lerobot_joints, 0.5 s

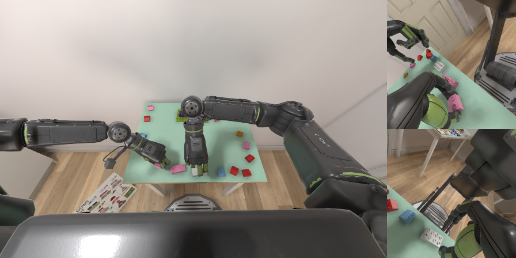R joints 70 17 -84 104 109 -100 -96, 275 -28 867, 0 -1 -100, -99 -11 0, 54, tips 15 12 125, 24 81 125, 7 81 125, -10 40 66, -22 40 59. L joints 88 57 -122 120 109 -37 -64, 297 149 791, 0 -1 -100, 28 96 -1, 26, tips 15 -25 124, 24 -66 126, 7 -67 125, -10 -43 56, -22 -42 51. Torso joints 390. Base. Head -1 55. Camera 95 1 1348, 57 -1 -82, -2 -100 0
{"right_j1.pos": 70.5, "right_j2.pos": 16.7, "right_j3.pos": -84.0, "right_j4.pos": 103.6, "right_j5.pos": 108.8, "right_j6.pos": -100.5, "right_j7.pos": -96.0, "right_grip.pos": 57, "right_thumb_x.pos": 15.2, "right_thumb_y.pos": 12.0, "right_thumb_z.pos": 124.5, "right_index_x.pos": 23.6, "right_index_y.pos": 81.3, "right_index_z.pos": 125.1, "right_middle_x.pos": 6.7, "right_middle_y.pos": 81.5, "right_middle_z.pos": 125.4, "right_ring_x.pos": -10.0, "right_ring_y.pos": 40.3, "right_ring_z.pos": 65.7, "right_little_x.pos": -21.8, "right_little_y.pos": 39.6, "right_little_z.pos": 59.3, "left_j1.pos": 87.7, "left_j2.pos": 57.0, "left_j3.pos": -121.7, "left_j4.pos": 119.9, "left_j5.pos": 108.5, "left_j6.pos": -37.3, "left_j7.pos": -63.5, "left_grip.pos": 27, "left_thumb_x.pos": 14.6, "left_thumb_y.pos": -25.2, "left_thumb_z.pos": 124.2, "left_index_x.pos": 23.9, "left_index_y.pos": -65.6, "left_index_z.pos": 125.7, "left_middle_x.pos": 6.8, "left_middle_y.pos": -66.8, "left_middle_z.pos": 124.8, "left_ring_x.pos": -9.8, "left_ring_y.pos": -42.9, "left_ring_z.pos": 55.8, "left_little_x.pos": -21.8, "left_little_y.pos": -41.6, "left_little_z.pos": 50.9, "t1.pos": 389.7, "forward.pos": 0.0, "left.pos": 0.0, "turn_left.pos": 0.0, "pan.pos": -0.9, "tilt.pos": 55.0}

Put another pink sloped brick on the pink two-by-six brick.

{"right_j1.pos": 70.3, "right_j2.pos": 16.7, "right_j3.pos": -84.1, "right_j4.pos": 103.5, "right_j5.pos": 108.7, "right_j6.pos": -100.4, "right_j7.pos": -96.1, "right_grip.pos": 57, "right_thumb_x.pos": 15.2, "right_thumb_y.pos": 12.1, "right_thumb_z.pos": 124.6, "right_index_x.pos": 23.6, "right_index_y.pos": 81.4, "right_index_z.pos": 125.1, "right_middle_x.pos": 6.7, "right_middle_y.pos": 81.9, "right_middle_z.pos": 125.2, "right_ring_x.pos": -10.0, "right_ring_y.pos": 40.3, "right_ring_z.pos": 65.9, "right_little_x.pos": -21.6, "right_little_y.pos": 39.6, "right_little_z.pos": 59.3, "left_j1.pos": 98.3, "left_j2.pos": 48.6, "left_j3.pos": -125.9, "left_j4.pos": 113.7, "left_j5.pos": 88.4, "left_j6.pos": -23.5, "left_j7.pos": -6.9, "left_grip.pos": 12, "left_thumb_x.pos": 18.2, "left_thumb_y.pos": -51.3, "left_thumb_z.pos": 116.1, "left_index_x.pos": 21.8, "left_index_y.pos": -50.7, "left_index_z.pos": 120.8, "left_middle_x.pos": 5.6, "left_middle_y.pos": -56.1, "left_middle_z.pos": 120.3, "left_ring_x.pos": -10.0, "left_ring_y.pos": -43.1, "left_ring_z.pos": 55.7, "left_little_x.pos": -21.0, "left_little_y.pos": -40.8, "left_little_z.pos": 51.6, "t1.pos": 391.0, "forward.pos": -0.1, "left.pos": 0.0, "turn_left.pos": 0.0, "pan.pos": -1.1, "tilt.pos": 54.9}
